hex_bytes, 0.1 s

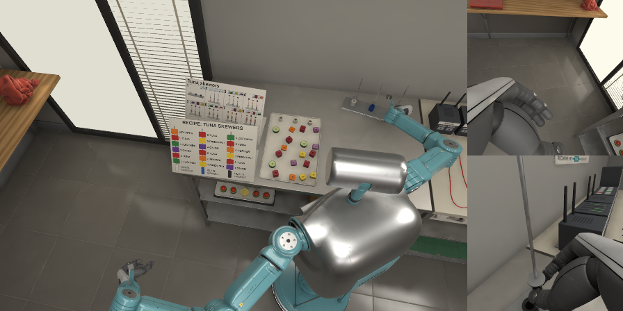R 762 1329 1075, -1 72 70, 100 0 1, 3, tips 16 33 124, 16 56 125, 7 45 63. L -367 1093 257, 41 67 62, 90 -42 -14, 36, tips 15 -21 125, 21 -72 126, 4 -72 125. Base. Camera 1433, -5 85 52, 100 6 0

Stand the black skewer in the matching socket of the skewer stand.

81C8088447F780080AFFF800800800800800800800800800800800800800800800A00800800800800800800800800800800800800
